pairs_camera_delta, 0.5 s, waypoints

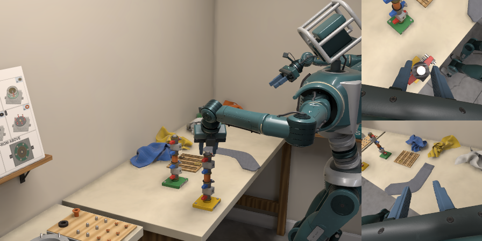R 466 -180 2190, -80 60 -1, -22 -27 94, 43. L 99 111 1603, -3 68 73, 100 -2 5, 37. Base. Camera 1605, 0 -96 -29

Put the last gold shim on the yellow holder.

L: position x=+0 y=-10 z=-8 rotation rx=+0.0 ry=-0.3 rz=+0.0 grip=+8 | base forward=+0 left=+0 turn_left=+0.0
